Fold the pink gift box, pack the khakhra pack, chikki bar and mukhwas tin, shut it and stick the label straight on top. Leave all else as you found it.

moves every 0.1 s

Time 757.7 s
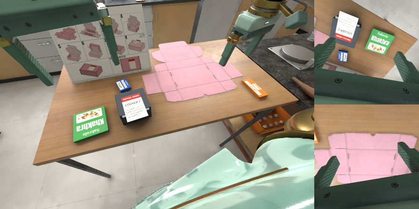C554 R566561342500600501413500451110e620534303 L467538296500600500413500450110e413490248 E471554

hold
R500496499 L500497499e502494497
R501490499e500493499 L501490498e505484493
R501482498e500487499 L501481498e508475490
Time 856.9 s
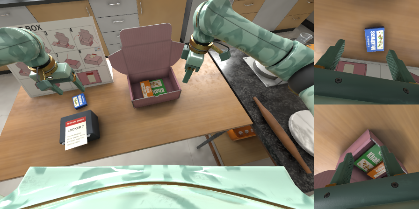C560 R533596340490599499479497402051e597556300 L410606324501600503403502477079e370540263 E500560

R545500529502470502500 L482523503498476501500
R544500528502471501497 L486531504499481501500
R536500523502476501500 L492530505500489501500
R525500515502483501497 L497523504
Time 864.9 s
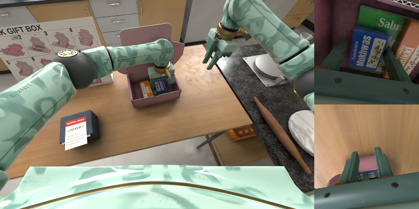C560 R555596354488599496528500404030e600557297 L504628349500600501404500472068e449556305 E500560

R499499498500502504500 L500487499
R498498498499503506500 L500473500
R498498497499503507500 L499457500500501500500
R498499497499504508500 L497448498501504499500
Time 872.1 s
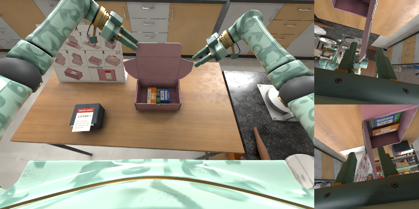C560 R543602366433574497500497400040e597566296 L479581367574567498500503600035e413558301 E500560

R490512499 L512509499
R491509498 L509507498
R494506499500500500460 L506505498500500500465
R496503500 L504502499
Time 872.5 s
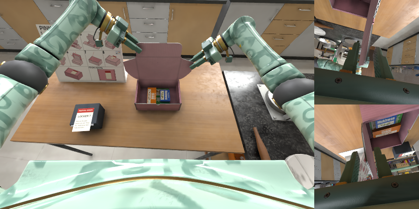C560 R540606366433574497500497400013e595568297 L483584366574567498500503600011e416560301 E500560

hold
hold
hold
hold
L500500498504500500500
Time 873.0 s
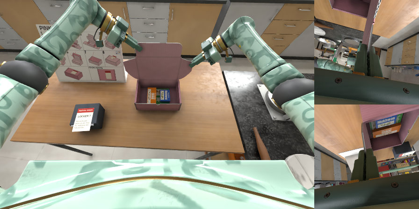C560 R540606366433574497500497400002e594568297 L483584366574567498500502600002e416560301 E500560

L500500495511500500500
R499500499 L500501491520500500500
R499500498501500500500 L500502487530500500500
L500505484539500500500
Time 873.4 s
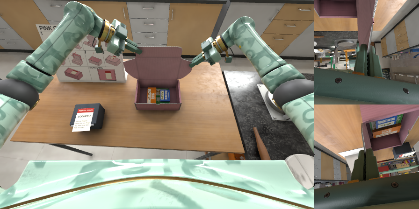C560 R540606365433574498501499400002e595569296 L483585362574563524499466594002e406568293 E500560

L501508483545501499500
L501510485547501499500
R500500499 L501512487546501499500
L501512490544501500500
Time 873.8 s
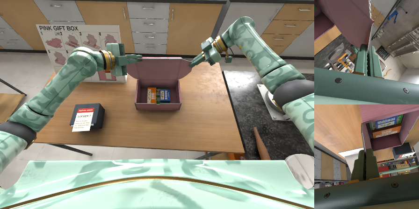C560 R540606365433575498501499400002e595569296 L483589357573533559499413549002e399587271 E500560

L502512492541502499500
L502510495534502499500
L504506496524502499500
L504504498517501500500
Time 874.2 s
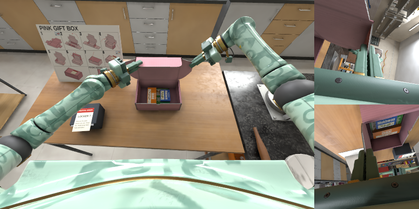C560 R540606365434575498501499400002e595569296 L483593355574503568500400506002e397592262 E500560

L502505498514501500500
L500504498512501500500e484463529
L500503499509502501500
L501501499504502501522
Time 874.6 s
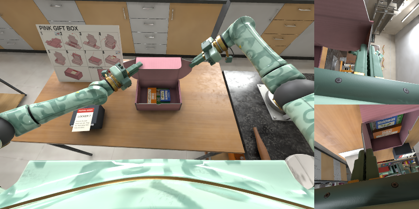C560 R540606365434575498501498400002e595569296 L483595355573493568500401489005e391579271 E500560

L501498499496501500500
L501497500489500500500
R499500499500500501500 L505493497486502500500e509527480
L503492498482502500500e522539472
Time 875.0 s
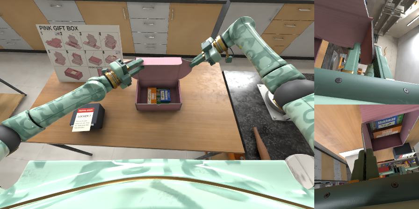C560 R540606365434575499501499400002e595569296 L484593355575501566499400502024e393584267 E500560

L495493503474499501500
L493492505467499502506
L492490503470499501500
L490488500478499501500
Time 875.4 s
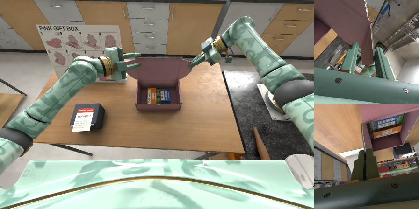C560 R540606365434575498501498400002e595569296 L481588356574531560499412547030e397589267 E500560

L486487498478500501500
L482486498472501501510
L477493503468500502500
L473505509468499503500
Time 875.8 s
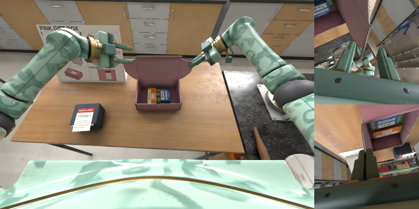C560 R540606365434575499500499400002e595569296 L472585357573555541500439580040e391576276 E500560

L471513514468499504500
L471516516468499505500
L472518515468498505500
L474520515468498505500
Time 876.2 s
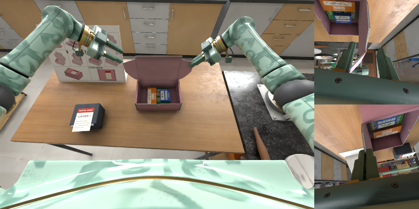C560 R540606365434575499500499400002e595569296 L460592363569572511500485599040e396564288 E500560

L484518511476499504500
L499516505489500502500
L505513501496500501500
L503506499
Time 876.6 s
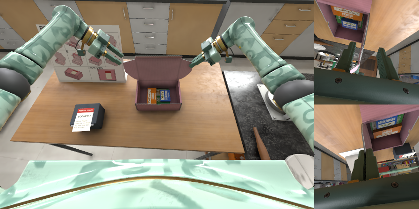C560 R540606365434575499500499400002e595569296 L459599366567574498500502600040e405561296 E500560

hold
hold
L500500500
L504504498500499501500
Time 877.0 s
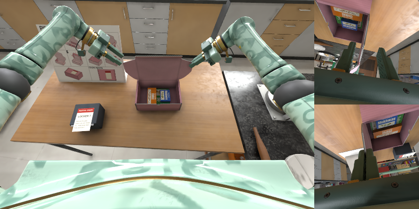C560 R540606365434575499501499400002e595569296 L459599366567574499500502600040e405561296 E500560

L508509496500498500500
L510512496
L511512498
L510510499
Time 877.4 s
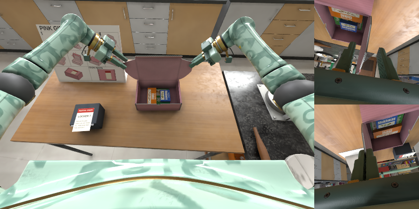C560 R540606365434575499501499400002e595569296 L463604364567574500498502600040e406564295 E500560

L508507500500500500460
L505504500
L502502500
L501501499
hold
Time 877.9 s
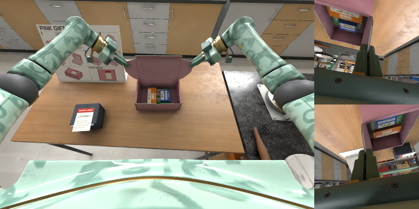C560 R540606365434575499500498400002e595569296 L465606365567574500498502600002e407566295 E500560

hold
R499500499500501501500 L501501499500499501500
R499500497500506501500 L501501497500493501500
R499500494500512501500 L502501494500486501500
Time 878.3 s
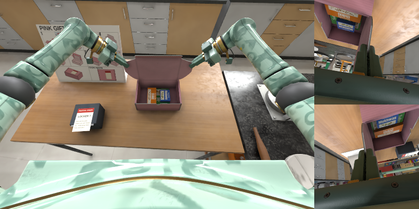C560 R540606365434575503494499400002e597570294 L465606364567574506490501600002e405566294 E500560

R498500490500520500500 L503501490499478501500
R496501488499528500500 L504501488499471501500
R494501486499533500500 L506502486499467501500
R492501486499535500500 L508502485499465501500
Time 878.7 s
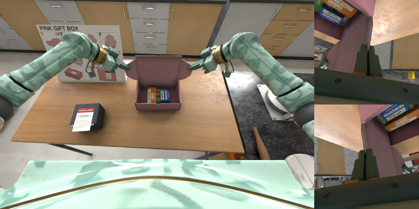C560 R539606361440575528457499410002e608574283 L466606360559575531453501588002e393569284 E500560

R490502487499535499500 L510502486499465501500e494507490
R489502489498535499500 L512501488498465501500
R488502491498535499500e484517500 L514501491498465500500
R487502492498535499500 L515501493499465500500
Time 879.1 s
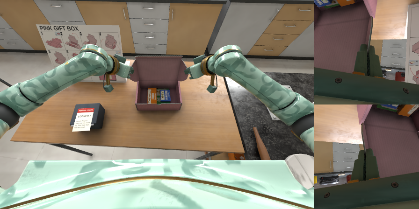C560 R534606355468575558412500452002e609580279 L471606355529575559410500543002e395573281 E500560

R486503495499534500500 L515501495499466500500
R486503497499533500500 L515501497500468500500
R488503499500529500500 L514501498501472500500
R490503499502525500500 L513502497502476500500
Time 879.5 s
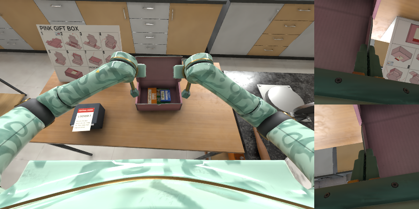C560 R529606353499574567400500499002e591589283 L476606354497574567400500496002e412582287 E500560

R494505495506517501500 L510504494507484499500
R496508491511509501500 L506506490512491499500
R498511486515504501500 L503509485516497500500
R500513483519501500500e518506481 L502512482520500500500e488510485
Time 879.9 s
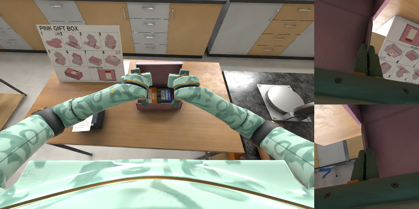C560 R528609349508558581401497512002e587595277 L478609349488558580401503484002e418589283 E500560

R500515483521500500500e519504482 L502514482521501500500e488508485
R500516485521500500500e513505482 L501515484522500500500e493510485
R500517486521500500500e508506483 L501517485522500500500e497510486
R500518486521500500500e503507485 L501518486522500500500
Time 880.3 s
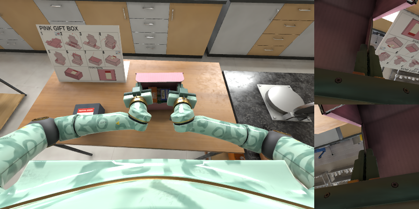C560 R528616342507527596401492510002e593597269 L478616342488528595401508485002e414593277 E500560

R500516489518500500500e498507489 L501516489519500500500
R499513492515500500500 L501514491515501500500
R499507495508500500500 L500508494509501500500
L500503497
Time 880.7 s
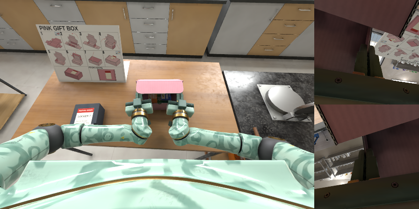C560 R528621339508509599401490508002e592600265 L478620339489509599401510488002e416596273 E500560

L501501499500500500500
hold
R500499500500499499518
R501499500500497498500
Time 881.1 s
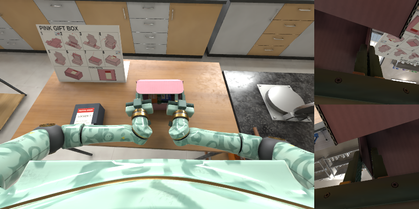C560 R528621339507508599401490508019e592600265 L478620339488509599401510487002e416597273 E500560

R502500499499496496500
R502499497499496496500
R502499494500496497500
R501498486500497498500
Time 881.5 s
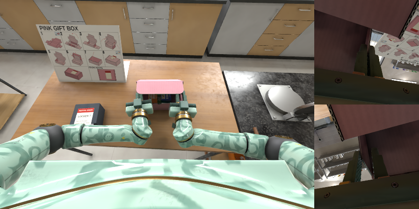C560 R528620337501509600400496501020e596598266 L478620339488509599401510488002e416597273 E500560

R501497477499497497520
R506493475493491492500e525486497
R511489478487484486500e541469506
R514486488483480482500e546455512
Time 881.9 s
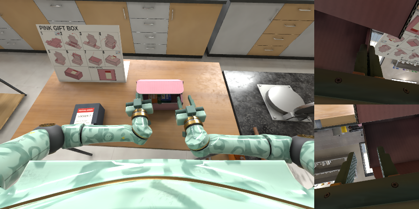C560 R531617328490519598401508488040e607591265 L478620339488509599401510488002e416596273 E500560

R515485495480478479500e543445516
R514485498479477479500
R513484500479476479522
R510483502479476479500
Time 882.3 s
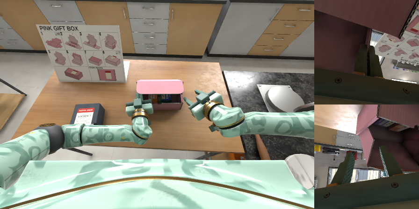C560 R538611327470558576422530446061e623567271 L478620339488509599401510488002e416597273 E500560

R505481503479477480500
R498478507479477480500
R491475512479477480500
R485473514479477480500
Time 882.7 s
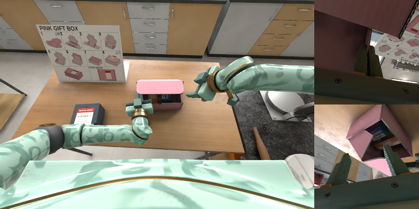C560 R536601330472586543456528415062e622546283 L478620339488509599401510488002e416597273 E500560

R480472515479477479500
R469477514481479481500
R458486512484482484500
R451497507488487488500
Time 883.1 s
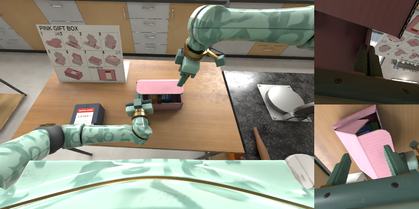C560 R521594336489599511489510401062e599532303 L479620339489509599401509488002e416597273 E500560

R448505503492491492500
R447509502494492493500
R450511502494493494500
R466517501496496496500
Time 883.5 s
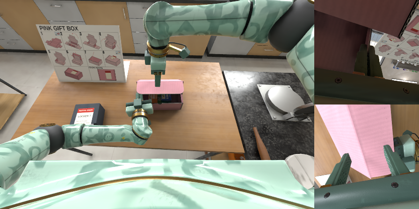C560 R501597336499600501501501400062e569532312 L479620339489509599401509488002e416597273 E500560

R486524500
R498523499
R500518497 L500500500500500500518
R500514494500500500500 L499501499501502502500
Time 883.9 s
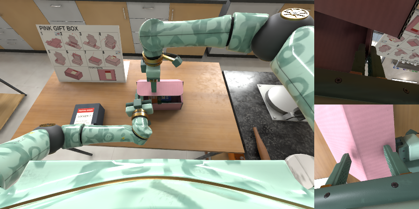C560 R497607335500600500502500400062e564538312 L478621339489509599401509488020e416597273 E500560

R500511493 L498501498501504504500
R500506495 L498500497501504504500
L498499495500503503500
L499499487500502502500
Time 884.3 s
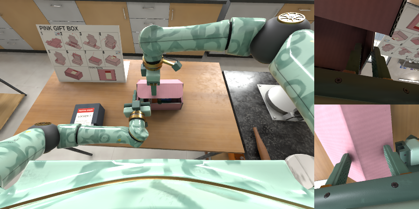C560 R497609334500600500502500400062e564540312 L478621337494507600400504494020e413595273 E500560

L498498479499502501500
L491498475493502501500e483498491
L481499475484502501500e472490491
L470501487476502501500e462479495
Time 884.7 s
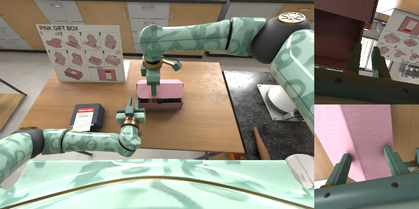C560 R497609334500600500502500400062e564540312 L472621327497524597400502496020e405594269 E500560

L463502500470502501480e458467502
L467504511467503501500e463460510
L473505518466504500500e472457516
L480505525465504498500e482457521
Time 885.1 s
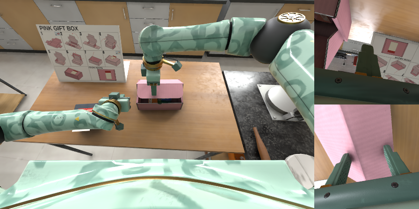C560 R497609334500600500502500400062e565540312 L458623332501568574400501501000e390577272 E500560

L485505531466504497500e492461524
L491505536469506495500
L498504540472509493500
L505502543479511491500
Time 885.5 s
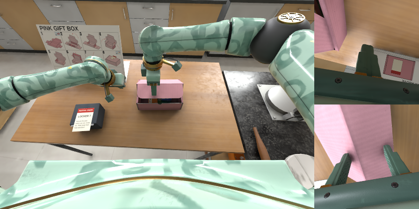C560 R497609334500600500502500400062e565540312 L455625350515592537401513509000e390564283 E500560

L512501544486512490500
L518502542489513488500
L525503538491515486500
L536503528495515484500
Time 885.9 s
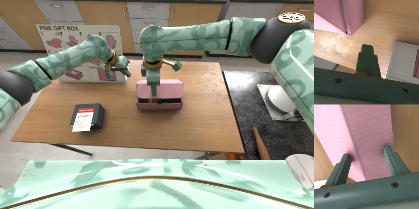C560 R497609334500600500502500400062e565540312 L462625366536591519408531523000e405563295 E500560

L544503517498514482500
L539503509499512485500
L529502505500509489500
L516502502500505494500
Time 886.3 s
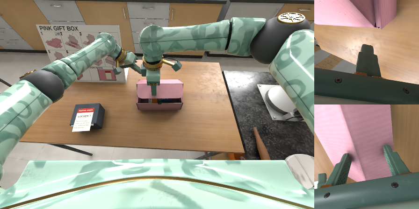C560 R497609334500600499502499400062e564540312 L478625373558581509423552538000e423567301 E500560

hold
L501501499
hold
L501501499
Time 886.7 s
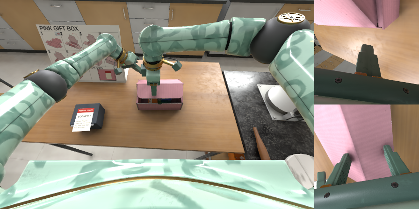C560 R497609334500600499502499400062e565540312 L480626373560580508424553539000e425568301 E500560

R500500501 L506507499
R500500502500499500500 L513514498
R500500502 L517517498
R501501501501500500511 L517518498
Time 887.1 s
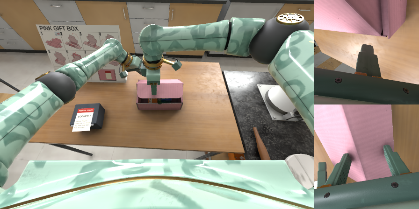C560 R497609335500600499503499400062e564540312 L485632372560580508424553539000e430570301 E500560

R500506500504500500500 L515516494
R500513500507500500500 L512513489
R500515502510500500497 L506508490
R500514504511500500500
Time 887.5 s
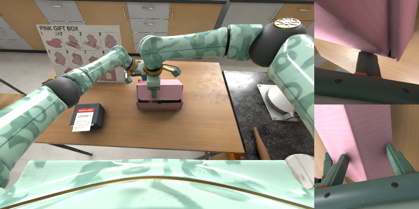C560 R497615335500599511503511401070e565542312 L490637369560580508424553539000e432573300 E500560

R501511506514500500500e502500500
R501508506517500500490
R501505505517500500500
R501504505515500500490
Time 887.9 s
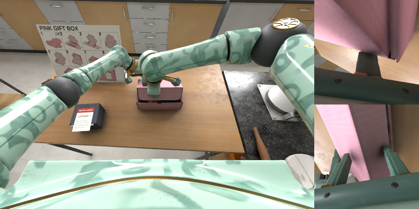C560 R497618338499594534502534406052e566542312 L489637369560580508424553538000e432573300 E500560

R501504504512500500500
R500504502510500500496
R500506500508500500500
R500507498505500500497
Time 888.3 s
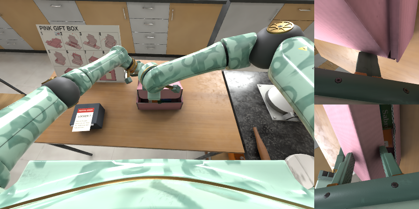C560 R497619338498589545502545411047e565543312 L489637369560580508424553538000e432573300 E500560

R501509497505500500500
R501511496505500500500
R501511495504500499500
R501511495502500499527
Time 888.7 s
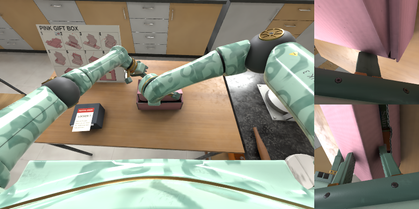C560 R497623336498585553502553415045e564546311 L490637369560580508424553538000e432573300 E500560

R501511491498500500500
R501510487493500500500
R500510489494500500500
R500513492
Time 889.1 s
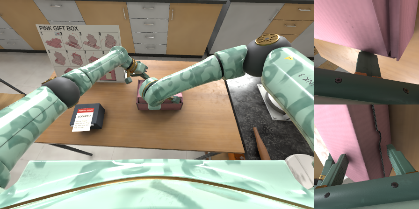C560 R497628332498588548502548412073e564549311 L489637369560580508424553538000e432573299 E500560

R500515494
R500515496
R500514497
R500512498
